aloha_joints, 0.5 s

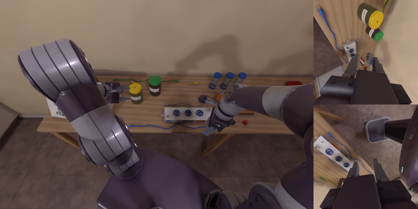R joints -19 6 4 125 11 47 103, 324 -67 313, -7 12 -99, -100 2 7, 44. L joints 61 -3 25 126 73 49 -20, 339 364 317, 70 -22 -68, 71 26 65, 44. Torso joints 808. Base. Camera 7 32 834, 53 25 -81, 42 -91 0
[1.068, -0.055, 0.444, 2.206, 1.266, 0.851, -0.357, 0.47, -0.327, 0.098, 0.069, 2.180, 0.184, 0.826, 1.794, 0.47, 0.808, 0.000, 0.000, 0.000]

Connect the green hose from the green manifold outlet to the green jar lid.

[0.941, -0.047, 0.431, 2.173, 1.084, 0.760, -0.436, 0.47, -0.276, 0.146, 0.100, 2.164, 0.107, 0.831, 1.461, 0.47, 0.808, 0.000, 0.000, 0.000]
